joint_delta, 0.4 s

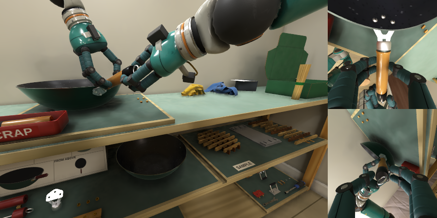R joints 126 32 -99 106 -8 -18 -28, 435 264 932, 17 93 -33, -71 -12 -70, 33, tips 0 -25 145, 12 25 146, -12 24 146. L joints 107 114 -83 117 -61 61 13, 447 356 907, 20 -36 -91, 97 -9 24, 21, tips 0 20 145, 12 -18 146, -12 -18 146. Torso joints 375. Base. Camera 177 44 942, 85 44 -30, 46 -89 0

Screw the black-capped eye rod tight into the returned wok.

R597474392501291460287493t500501500i500494500m500494500 L500500500500500500500485t500465481i500530484m500533483 B500500500
